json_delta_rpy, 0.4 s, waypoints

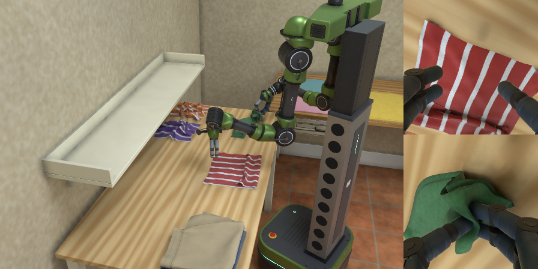R 497 -185 50, 24 38 -90, -47 -76 -44, 0, tips 0 -6 141, 12 8 144, -12 8 145. L 365 427 131, 0 1 -100, 70 -71 -1, 60, tips 0 39 145, 12 -38 147, -12 -38 147. Base. Camera -659 1669 1182, 57 -64 -51, -76 -65 -2

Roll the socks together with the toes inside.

{"right": {"position": {"x": 3.7, "y": 6.5, "z": 6.6}, "rotation": {"roll": 14.8, "pitch": -8.9, "yaw": -1.1}, "thumb": {"thumb_x": 0.0, "thumb_y": 14.4, "thumb_z": -7.6}, "index": {"index_x": 0.0, "index_y": -14.0, "index_z": -6.0}, "middle": {"middle_x": 0.0, "middle_y": -13.5, "middle_z": -6.2}}, "left": {"position": {"x": 0.2, "y": 0.2, "z": -0.2}, "grip": 0.48, "thumb": {"thumb_x": 0.0, "thumb_y": -0.1, "thumb_z": 0.0}, "index": {"index_x": 0.0, "index_y": -0.7, "index_z": 0.0}, "middle": {"middle_x": 0.0, "middle_y": 0.2, "middle_z": 0.7}}, "base": {"forward": 0.1, "left": -0.2, "turn_left": 0.0}}
